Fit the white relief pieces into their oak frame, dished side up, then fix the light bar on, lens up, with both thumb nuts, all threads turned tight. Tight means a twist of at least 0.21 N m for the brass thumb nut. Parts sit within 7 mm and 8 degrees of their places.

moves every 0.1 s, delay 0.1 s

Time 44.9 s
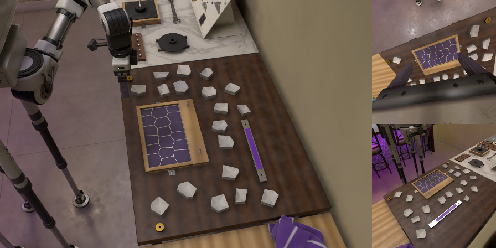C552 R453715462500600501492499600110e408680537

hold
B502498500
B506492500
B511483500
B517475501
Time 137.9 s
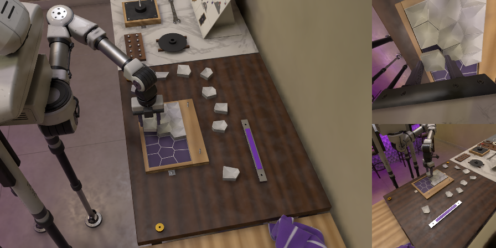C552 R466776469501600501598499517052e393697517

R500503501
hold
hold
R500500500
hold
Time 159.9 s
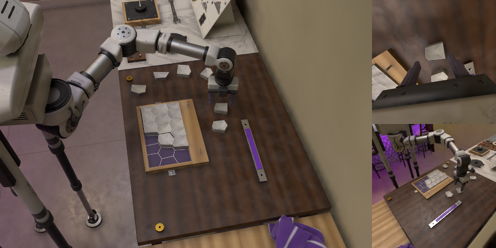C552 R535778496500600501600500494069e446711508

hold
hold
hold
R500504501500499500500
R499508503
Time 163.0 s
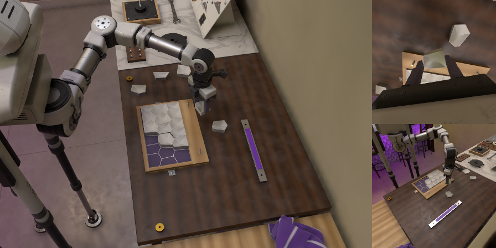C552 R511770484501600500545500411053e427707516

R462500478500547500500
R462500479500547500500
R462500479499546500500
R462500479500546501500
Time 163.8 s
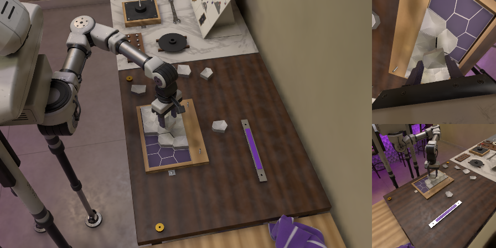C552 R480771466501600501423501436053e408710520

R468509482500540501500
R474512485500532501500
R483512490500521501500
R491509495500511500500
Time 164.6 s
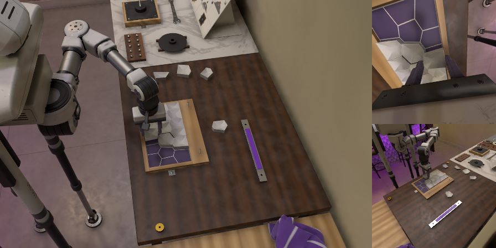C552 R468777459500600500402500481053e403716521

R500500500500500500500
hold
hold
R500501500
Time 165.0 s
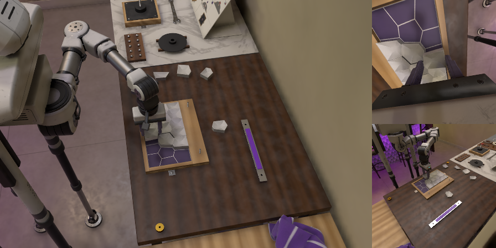C552 R468777459500600500402500481053e403716521

R500503501500499500500
R500505500
R500507500
R500508500
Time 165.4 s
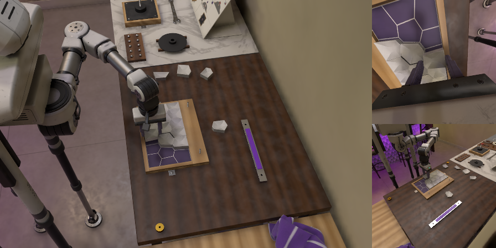C552 R468779459500600501402500480053e403717521

R500508500
R500507500
R501505501
hold
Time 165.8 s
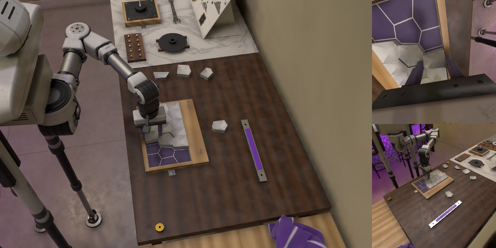C552 R468782459500600501402500480053e403718521

hold
hold
R500500500500500500523
hold
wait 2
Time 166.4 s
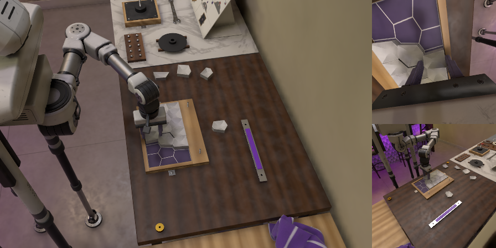C552 R468782459500600500402500480067e403718521

hold
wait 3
R500494500
R500488501500499500500
R501483505500496500500
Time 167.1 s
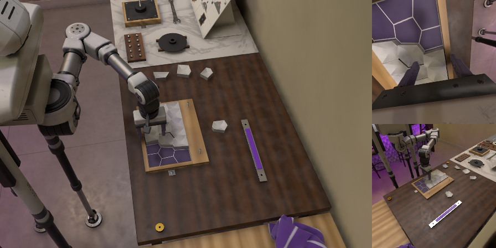C552 R468780459500600500402500480076e403717521

R504482511499490500500
R508486524500479500500
R513492536500467500500
R516497548500457500500
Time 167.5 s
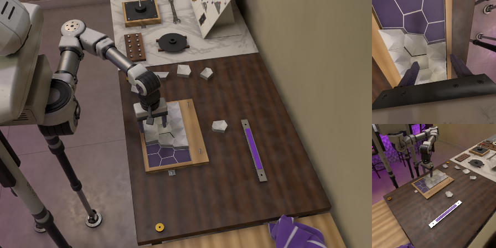C552 R471774466500600500409500460076e398713521

R519500554500452500500e487499499
R519500558500449501500e490501500
R519501558500448501500
R520501558500448500500
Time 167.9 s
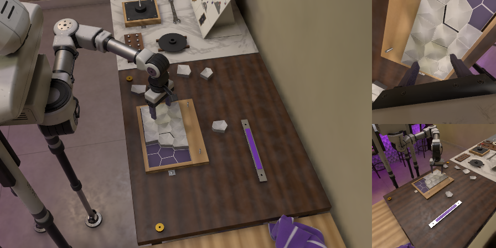C552 R478773489500600500456500410076e394713521

R520500558501448500500
R520500558501448500500
R520500558501448500500
R520500558501448500500
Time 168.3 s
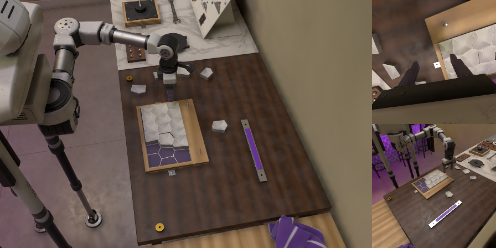C552 R486774513500600500528500404076e397712521

R520501558501448500500
R520503558501449500500
R520505556501450500500
R518508549501456500500
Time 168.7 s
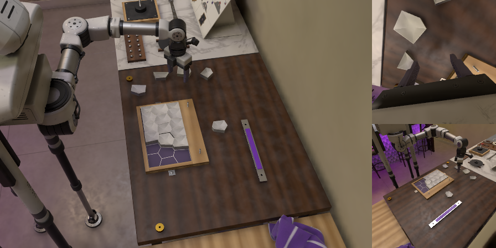C552 R493774537500600500586500448076e406712521

R515510539501464500500
R510510525501477500500
R506508513501488500500
R502506505
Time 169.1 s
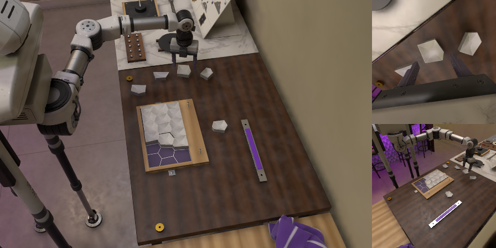C552 R498777551500600500600500491076e414714520

R501503501501499499500
R500501500
R500500500500500500500
hold
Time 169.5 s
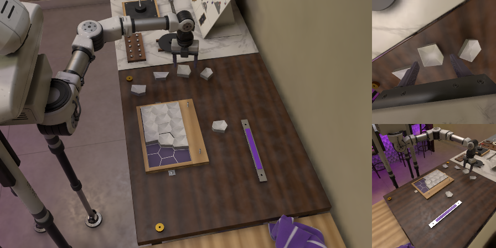C552 R498779551500600501600500493076e414715520

hold
R498504500
R497508500500499500500
R497512500
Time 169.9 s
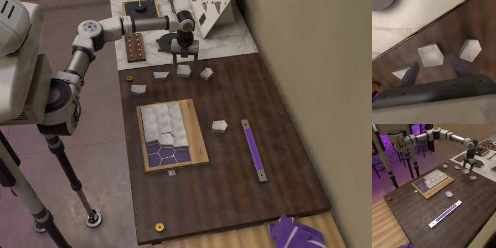C552 R498780552500600501600500493076e414715520

R499514500e499512501
R500513500e498510500
R500510500
hold
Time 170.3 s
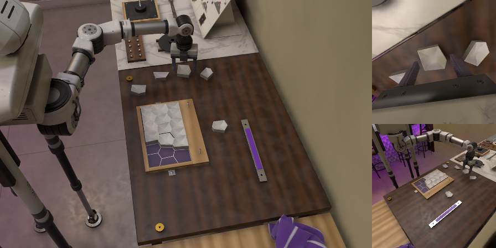C552 R498785552500600501600500494076e413719520

R500501499
hold
hold
R500500500500500500460
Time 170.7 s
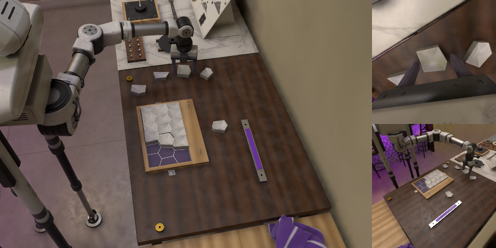C552 R497786551500600501600500494076e413719520

R500500500500500500460
R500500500500500500460
R500500500500500500460
R500500500500500500490
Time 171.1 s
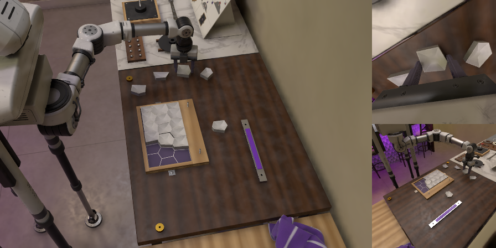C552 R497786551500600501600500494060e413719520

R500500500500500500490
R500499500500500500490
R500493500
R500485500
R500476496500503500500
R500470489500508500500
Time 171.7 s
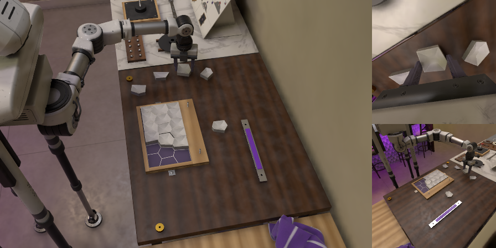C552 R497782551500600501600500494060e413716520

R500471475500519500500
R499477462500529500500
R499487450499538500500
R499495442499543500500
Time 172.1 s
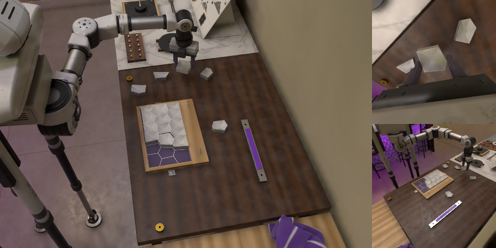C552 R497771540500600501593500463061e409711520

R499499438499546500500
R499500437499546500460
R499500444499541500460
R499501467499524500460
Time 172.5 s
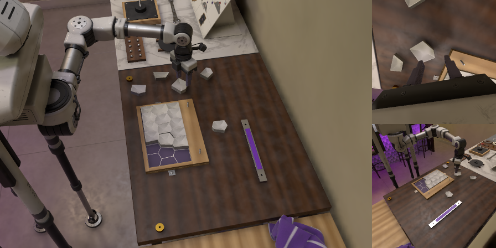C552 R497770515500600501552500415049e407710520

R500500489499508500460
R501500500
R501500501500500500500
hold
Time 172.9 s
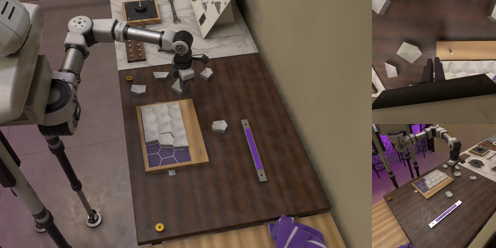C552 R497771509500600500540500408000e408710520

hold
R499500503500497500540
R498501508500492500540
R497504519500481500540
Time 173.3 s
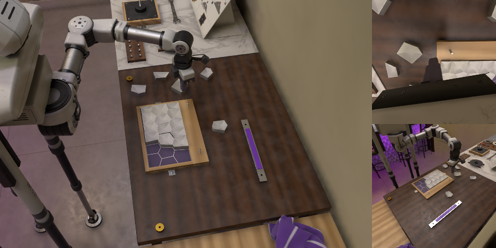C552 R497771510500600500542500409000e407710520

R495508529500471500540
R494513535500466500540
R493515534500466500540
R495514524500475500540
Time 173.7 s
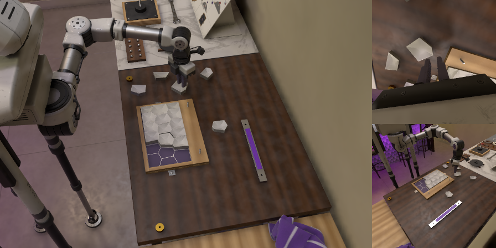C552 R495774522500600500575500433031e404711521

R498511514500486500538
R500507505
R500504502
R500502500501500500500
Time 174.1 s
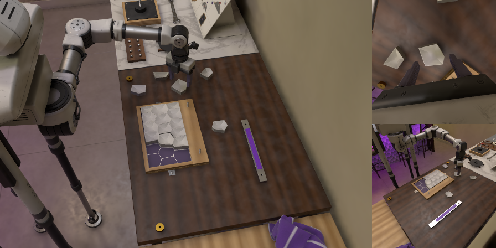C552 R494778527500600500586500448076e404713521

hold
hold
hold
R499503500
